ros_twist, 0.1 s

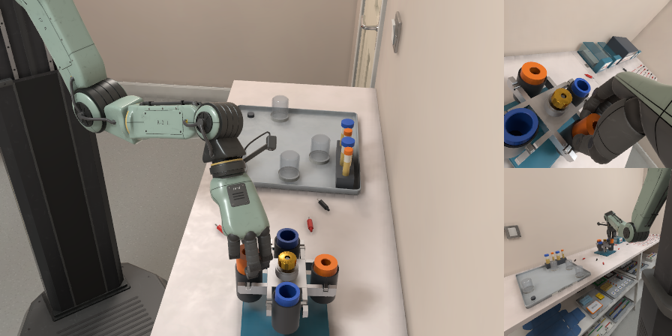R 696 170 143, 4 1 -100, 96 -28 3, 28, tips 23 32 148, 30 76 148, 7 82 148, -13 51 68. Base. Camera 1317 -233 883, -68 44 -58, 54 84 0

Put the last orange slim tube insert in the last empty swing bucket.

twist: {linear: {x: -0.001, y: 0.002, z: 0.040}, angular: {x: 0.00, y: 0.00, z: 0.00}}
gripper: {position: 0.013}
thumb: {thumb_x: 0.000, thumb_y: 0.000, thumb_z: 0.000}
index: {index_x: 0.000, index_y: 0.000, index_z: 0.000}
middle: {middle_x: 0.000, middle_y: 0.000, middle_z: 0.000}
ring: {ring_x: 0.000, ring_y: 0.000, ring_z: 0.000}
cmd_vel: {linear: {x: 0.000, y: 0.000}, angular: {z: 0.00}}
